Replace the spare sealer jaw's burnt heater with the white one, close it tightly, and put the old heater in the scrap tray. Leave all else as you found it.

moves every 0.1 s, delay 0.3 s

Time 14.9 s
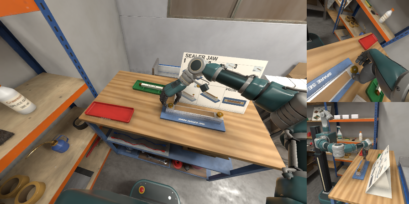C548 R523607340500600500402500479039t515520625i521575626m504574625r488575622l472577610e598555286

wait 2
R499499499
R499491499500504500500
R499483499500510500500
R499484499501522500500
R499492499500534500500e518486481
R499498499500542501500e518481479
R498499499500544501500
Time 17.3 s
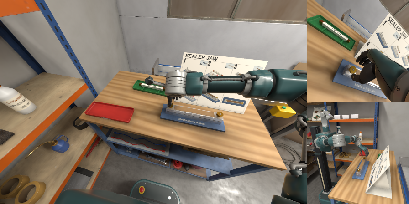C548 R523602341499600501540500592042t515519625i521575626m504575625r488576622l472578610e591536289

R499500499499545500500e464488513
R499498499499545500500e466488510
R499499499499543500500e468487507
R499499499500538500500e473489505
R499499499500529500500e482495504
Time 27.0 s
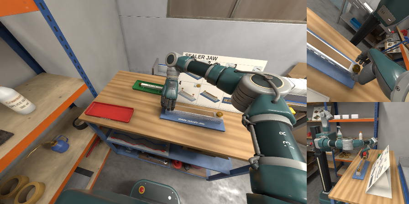C548 R524609341500600500481500402046t517517624i522578626m504579625r488574622l473577610e573551302

R499498499
R499488499500502500500
R499478499500507500500
R499479499500521500500e514492493
R499487498500535500500e525493487
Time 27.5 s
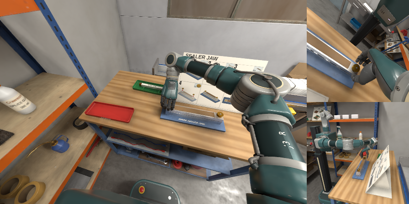C548 R524609340500600500481500402043t515518624i521576626m504576625r487576622l473577610e573551302

R499495499500544501500e533498483
R499498499500547501500e536500480
R499499499500548501500
R498500498501548501500e537496473
R498500498501547501500
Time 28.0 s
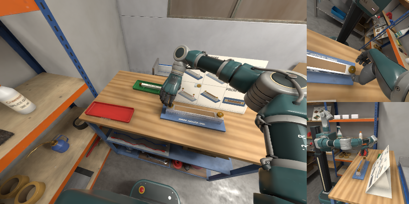C548 R524602340500600500443500418043t515518624i521576626m504576625r488576622l473577610e582547297

R498500499500547501500
R498500499500548501500e525486474
R498500499501547501500
R498499499501544501500e512470479
R497500499500541501500e501459484
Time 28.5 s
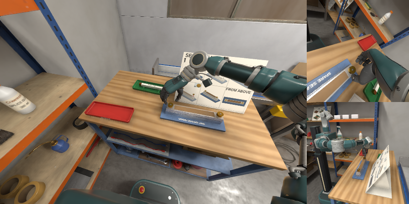C548 R523601341500600500401500486043t515518624i521576626m504576625r488576622l473577610e599544285

R498499499500538501500
R498499498500534500500
R499499499500531500500
R498500499500530500500e485475501
R498501499500532500500e495498504
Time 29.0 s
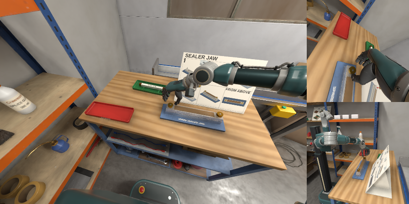C548 R523602341500600500418500557043t515518624i521576626m504576625r488576622l473577610e602528276

R499500499500534500500e501513508
R500499500501538500500
R499498501501542500500
R497499500500546500500
R497500500500547500500e465492524
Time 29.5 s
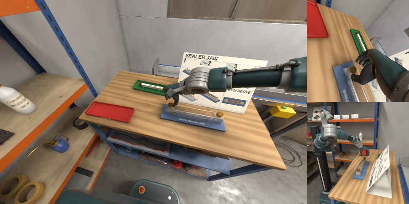C548 R523602340500600500466500594043t515518624i521576626m504576625r488576622l473577610e597520277

R498500500500548500500
R499500499500548500500e460494523
R499500499500548500500
R499500499499548500500
R499500499499548500500e465506519
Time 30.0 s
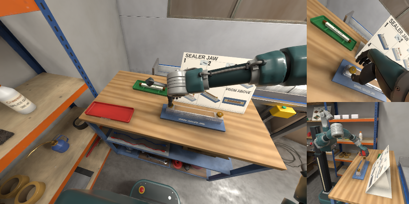C548 R523601341499600501536500593043t515518624i521576626m504576625r488576622l473577610e585518286

R499500499499547500500
R498500499499546500500e471509515
R498500499499545500500e473507512
R498500499500539500500
R499500499500529500500
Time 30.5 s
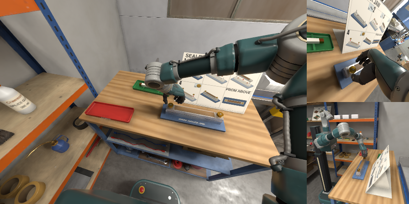C548 R523601341500600501593500537043t515518624i521576626m504576625r488576622l473577610e567519296

R499500499500518500500
hold
hold
hold
hold
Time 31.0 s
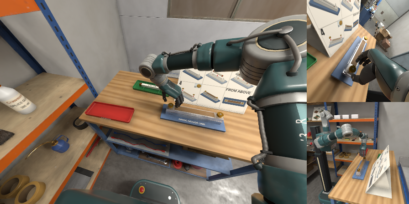C548 R523602341500600501598500478043t515518624i521576626m504576625r488576622l473577610e559523300

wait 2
R500507499t500503501i500496500m500496500r500497500l500499499
R501515499t500505500m500498499l500497499
R501520499t501519497i499490498m500495499
R500517499500500500500t500501500i500498500m500499500e497507503
R499510499t499498500i500501500
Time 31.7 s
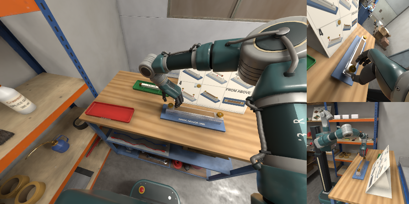C548 R523603341500600501597500477042t515518624i521575626m504575625r488575622l473577610e559524300

R499503499t499492502i500504501
hold
Rt500499500
hold
Rt500507500i500493500m500494500r500494500l500494500
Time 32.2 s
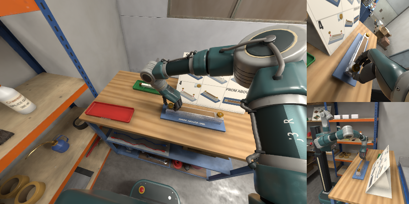C548 R523609340500600500597500477034t515523624i521571625m504572625r488573622l473575609e558526301

Rt500512500i500488500m500489500r500488500l500488500
Rt500512500i500487500m500488500r500487500l500487500
R499500499500499500500t501503499i500497499m500501500r500496499l500496500
Rt503523491i499488495m500497497
R498501499500499500500t505541479i499479490m500492495
R498500499500498500500t507547472i499473488m500488494
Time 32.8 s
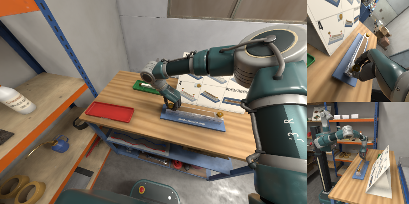C548 R524609341500600500597500477023t515527625i521566627m504565627r487561622l473563609e558526301

R499499499500497500500t506544473i499472487m501487494
R500499499500495500500t506545473i496469487m501483493r500496500l500496500
R501498498500492500500t507543474m502482493
R500498496500488500500i501467486
R500499497500484500500
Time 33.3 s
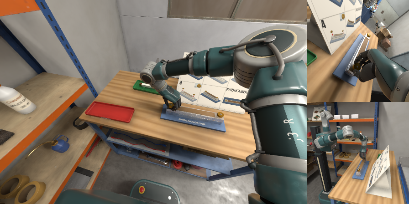C548 R523610341500600500598500481018t515534623i522567625m503567625r487563621l472565609e559526301

R500499498500478500500
R500499499500470500500
R500499499500460499500t501544473m500484493e524498492
R500499498500451499500e538508490
R500499499500445500500
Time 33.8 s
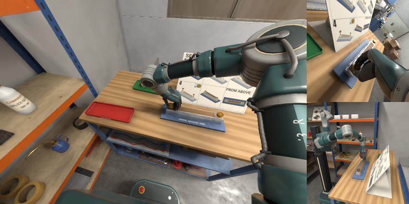C548 R523609340500600500600500509018t519533623i521566626m504565625r487559621l472561609e561524300

R500499498500442500500
R500499498501442500500
R500499499500442500500t501544474e548502471
R500499499500442500500
R499499499500442500500e539503469
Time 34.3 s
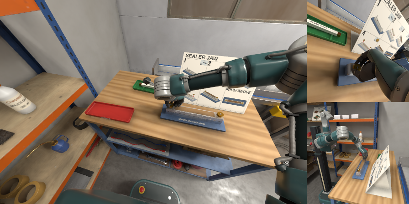C548 R523609340500600500556500583018t518533623i520566626m502565625r487559621l472561609e578525294

R499499499501447500500
R499499499501457500500t502544474m503482493e516496482
R499500500500465500500
R498500500500469500500
R499499501500471500500e508509496
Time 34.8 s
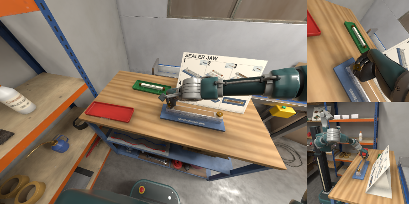C548 R523609340500600500465500594018t516533623i520566626m502566625r487559621l472561609e597526280

R499499501500471500500
R499499501500471500500i499472487m501481491
R499499501500471501500
R499499501500467500500
R498499501500461500500t508546473
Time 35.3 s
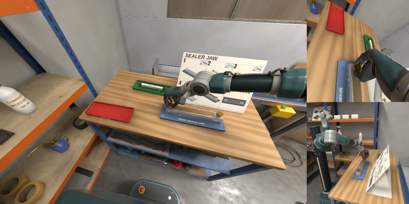C548 R523609340501600500422500563019t511532623i521564625m504567626r487559621l472561609e601527277

R498499502500455500500e489531519
R498499502499449500500
R497499502500444500500e468519533
R497499502500442500500t509546473
R496499501500442499500
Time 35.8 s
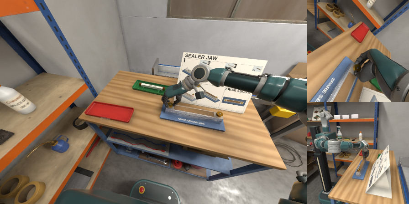C548 R524609340500600501400500503019t511531623i522564625m505567625r487559621l472561609e602544281

R496499501499442499500e452504531
R496498501499443499500e451500528
R496498500499451499500e459497520
R496498499500462499500
R496498499500478499500
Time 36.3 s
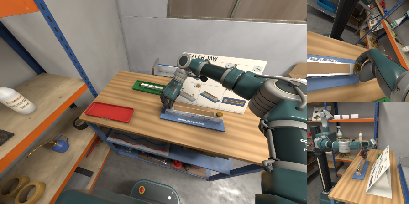C548 R524609340499600501443500418019t513531623i522564625m505567625r487559621l472561609e584551296

hold
hold
hold
Rt508546473
hold
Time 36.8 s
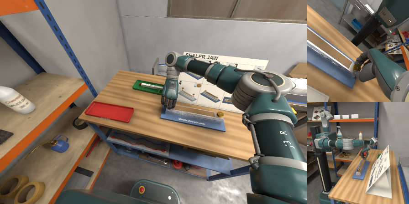C548 R524609341500600501484500401019t514531624i522564625m505566625r487559621l472561609e572549302

hold
R499499499
hold
hold
hold
R499500499
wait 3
R498499498500502500500t508543477i498474489m500483493
R497499497500505500500t503521492i499488496m500492497
R497499497500513500500t500499500i499500500m501500500
R497499497500522500500i499501500m501501500r500501500l500501500
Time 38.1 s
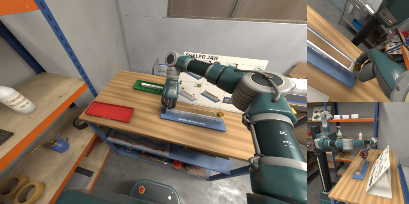C548 R525609341500600500484500401019t514531624i522564625m505567625r487559621l472561609e573550302

R498499497500537500500t500499500i499502500m500502500r500502500l500502500e526502488
R498499498500549501500i500502500m500503500r500503500l500503500
R499499498500555501500t501499499i500504500m500504500r500505500l500505500e544498473
R499500498500556501500t501494500i500506500m500505500r500510500l500510500
R499499498500557501500t502495500i499504500m499503500e541492468
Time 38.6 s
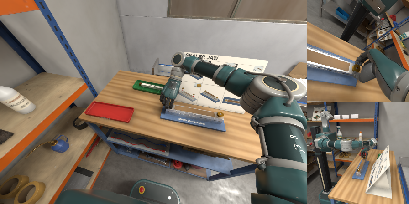C548 R524609340500600500447501415025t513527624i522567626m505568625r487561621l472562609e579551299

R499499498501557501500i499501500m499500500
R499499498501554501500t501500500e529481470
R498500499501551501500m500498500l500501500
R497499499501544501500e509467482
R497499499501536501500e498460489
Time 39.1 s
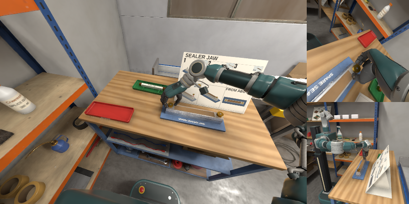C548 R524609340500600500400500496035t515521624i521571626m504572625r487571621l472572609e599547285

R499500499500531500500
R499500500500530500500
R499500499500528500500e483464500
R498499498500527500500e491482500
R498500498500527500500e501505502
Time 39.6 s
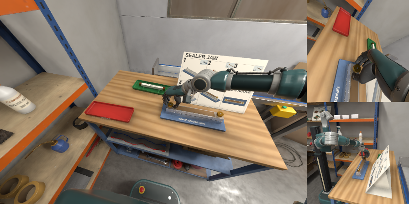C548 R524608340500600500420500560033t515522624i521571626m504571625r487571621l472573609e602530277

R499500500500527501500e508520503
R499499501500533500500e507531509
R499499501500544500500e498531517
R498499501501553500500
R498499501501556500500
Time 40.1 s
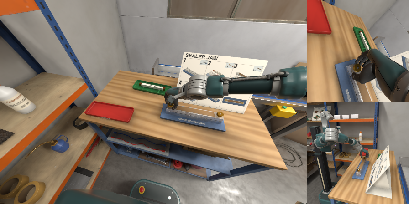C548 R524609340500600500456500590033t515522624i521571626m504571625r487571621l472573609e599524277

R498500500500557500500e459499532
R499500500500557500500
R499500500500557499500e453497528
R500500499499557499500e456499524
R499499500499557500500
